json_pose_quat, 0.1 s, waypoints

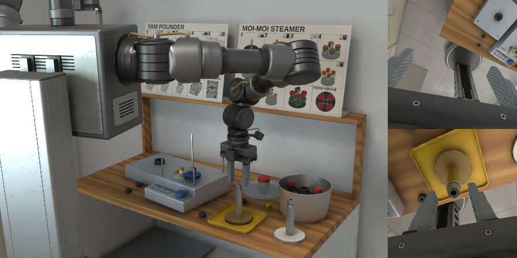R 363 -375 139, 0 0 -100, -34 -94 0, 46. L 559 297 590, 0 0 -100, 0 -100 0, 110. Camera -965 -808 703, 88 39 -27, 39 -92 -3
{"right": {"position": [0.363, -0.375, 0.139], "rotation": [0.000, -0.985, 0.171, -0.002], "gripper": 0.046}, "left": {"position": [0.559, 0.297, 0.590], "rotation": [0.000, 1.000, 0.000, 0.000], "gripper": 0.110}}

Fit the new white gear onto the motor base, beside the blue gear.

{"right": {"position": [0.355, -0.402, 0.176], "rotation": [0.000, -0.985, 0.172, -0.001], "gripper": 0.057}, "left": {"position": [0.559, 0.296, 0.590], "rotation": [0.000, 1.000, -0.001, 0.000]}}
